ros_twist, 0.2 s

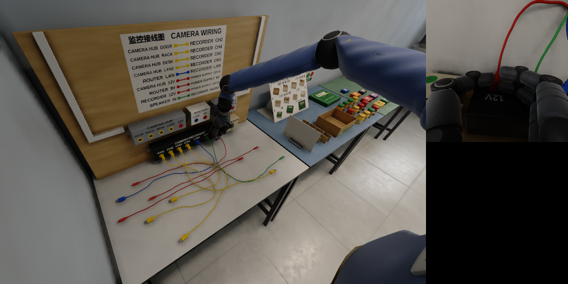R 879 -477 60, 9 -1 -100, 6 100 0, 6, tips 0 -16 158, 15 13 159, -15 14 160. Base. Camera 288 185 822, 51 -53 -68, -68 -73 6

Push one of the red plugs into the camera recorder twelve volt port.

twist: {linear: {x: 0.000, y: 0.000, z: 0.000}, angular: {x: 0.00, y: 0.00, z: 0.00}}
gripper: {position: 0.027}
thumb: {thumb_x: 0.000, thumb_y: -0.018, thumb_z: 0.002}
index: {index_x: 0.000, index_y: 0.017, index_z: 0.002}
middle: {middle_x: 0.000, middle_y: 0.015, middle_z: 0.000}
cmd_vel: {linear: {x: 0.000, y: 0.000}, angular: {z: 0.00}}
